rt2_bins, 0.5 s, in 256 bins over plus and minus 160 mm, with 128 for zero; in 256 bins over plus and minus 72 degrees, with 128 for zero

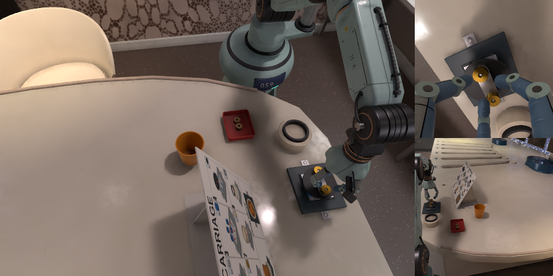R 609 -108 90, 1 0 -100, -88 -47 -1, 36, tips 0 -26 147, 22 13 146, -23 13 146. Base. Camera 778 -492 723, -51 16 -84, 29 96 1

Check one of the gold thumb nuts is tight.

0 114 130 129 127 128 164 191 128 128 128 128 128 128 128 128 128 128 128 128
